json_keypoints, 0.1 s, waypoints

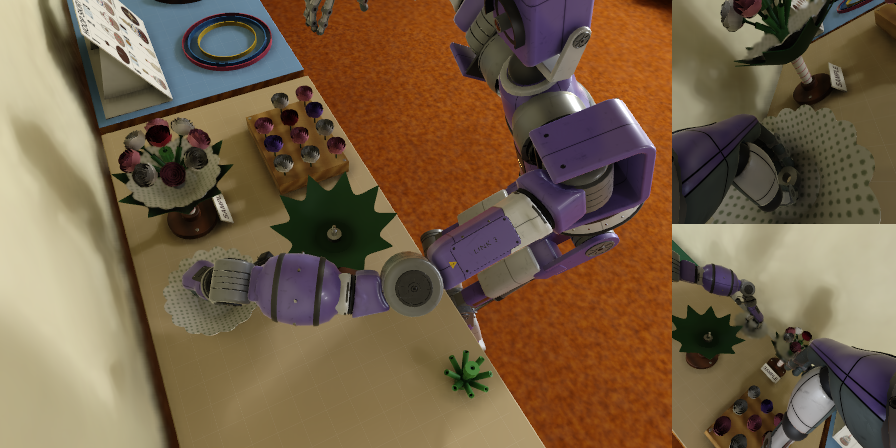R 385 -244 414, 0 0 -100, 86 51 0, 96, tips 15 -12 123, 21 106 124, 4 106 125, -13 107 122. L 704 151 74, 0 0 -100, -71 71 0, 21, tips 15 -27 124, 24 -63 126, 6 -63 125, -10 -41 58. Base. Camera 531 625 984, -9 -55 -83, -99 15 0
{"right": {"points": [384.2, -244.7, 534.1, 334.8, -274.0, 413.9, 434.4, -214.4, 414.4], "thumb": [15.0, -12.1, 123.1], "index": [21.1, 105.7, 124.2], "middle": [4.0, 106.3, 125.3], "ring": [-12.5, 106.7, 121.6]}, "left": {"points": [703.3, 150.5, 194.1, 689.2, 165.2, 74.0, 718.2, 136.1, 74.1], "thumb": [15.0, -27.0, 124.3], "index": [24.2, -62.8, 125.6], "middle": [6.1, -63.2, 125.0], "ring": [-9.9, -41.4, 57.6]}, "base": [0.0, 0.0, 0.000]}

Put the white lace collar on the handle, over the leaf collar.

{"right": {"points": [384.4, -244.4, 533.6, 334.6, -273.8, 413.5, 434.5, -214.9, 413.7], "thumb": [14.9, -12.0, 123.1]}, "left": {"points": [696.7, 148.3, 280.4, 687.2, 157.3, 160.4, 705.8, 138.6, 160.4], "thumb": [17.0, -49.6, 117.2], "index": [22.1, -50.4, 121.6], "middle": [6.1, -53.3, 121.2], "ring": [-9.9, -42.3, 55.8]}, "base": [0.1, 0.3, 0.000]}
